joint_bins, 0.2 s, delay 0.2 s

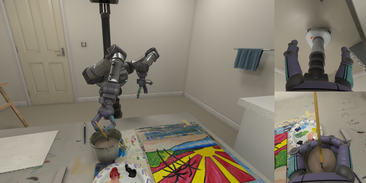R joints 127 -6 -44 98 35 5 102, 399 -457 124, 41 -73 -55, -87 -50 1, 2, tips 0 -8 85, 8 5 85, -8 5 85. L joints 121 10 69 105 118 70 -6, 275 -4 89, 0 0 -100, 0 -100 0, 83, tips 0 50 96, 8 -49 97, -8 -49 97. Torso joints 170. Camera 693 -696 388, -52 79 -33, 83 55 1

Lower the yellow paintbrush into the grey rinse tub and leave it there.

124 130 130 127 129 132 129 0 128 128 128 128 128 128 128 128 128 128 128 128 128 128 128 128 255 128 128 128 128 128 128 128 128 128 128
